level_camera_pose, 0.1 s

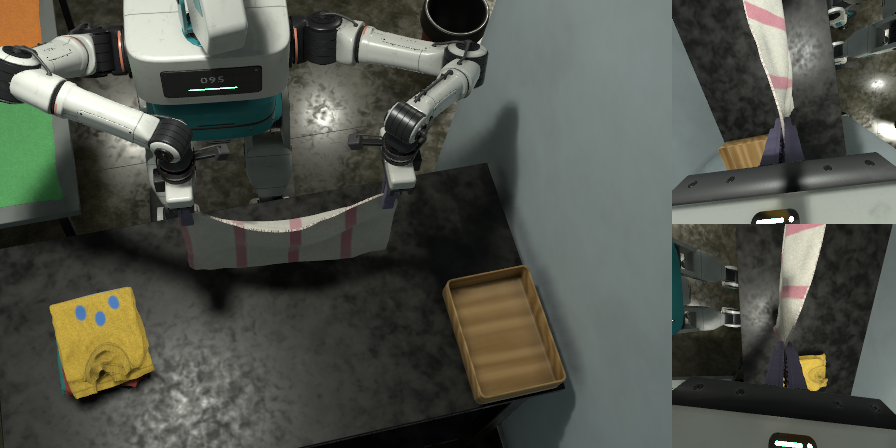R -178 1577 749, 3 100 -9, 13 -10 -99, 3. L 222 1577 802, 0 99 -10, -13 10 99, 4. Base. Camera 1882, 7 90 43, 100 -7 0
R455894437503600491513490401003 L556894450500599490487510599004 B500500500

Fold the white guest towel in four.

R455898435502600493513493401000 L556898448500600492487508599005
